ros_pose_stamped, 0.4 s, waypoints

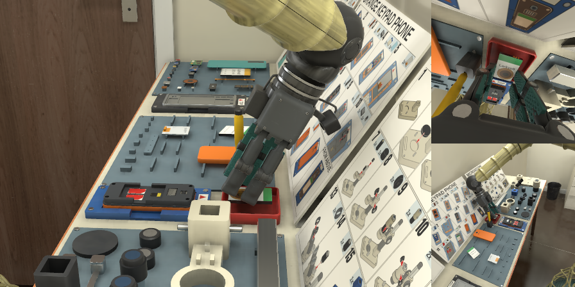R 716 -140 47, -45 0 -89, 0 -100 0, 39. Base. Camera 726 -852 404, -6 92 -39, 100 7 0
pose: {position: {x: 0.7157, y: -0.1398, z: 0.0469}, orientation: {x: -0.973, y: 0.001, z: 0.231, w: 0.001}}
gripper: {position: 0.0387}
base: {forward: 0.0000, left: 0.0000, turn_left: 0.000}

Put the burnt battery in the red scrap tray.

pose: {position: {x: 0.7143, y: -0.1394, z: 0.0375}, orientation: {x: -0.973, y: 0.001, z: 0.231, w: 0.000}}
gripper: {position: 0.0299}
